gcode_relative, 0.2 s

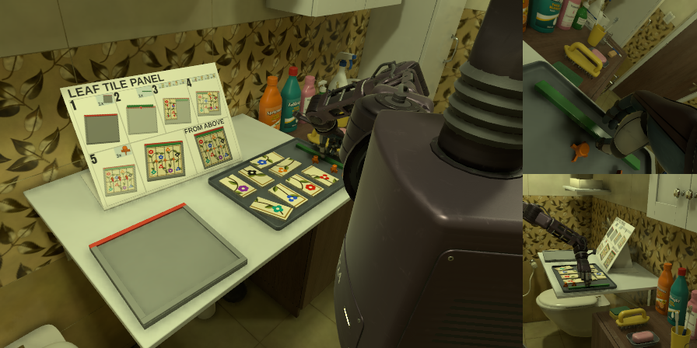R 39 -722 32, 0 0 -100, -65 -76 0, 21, tips 13 23 105, 20 56 105, 5 56 105, -8 34 56, -18 33 50. Base. Camera 209 248 577, 2 -83 -55, -100 -6 5

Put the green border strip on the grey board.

G91 G1 X0.9 Y-0.2 Z-9.2
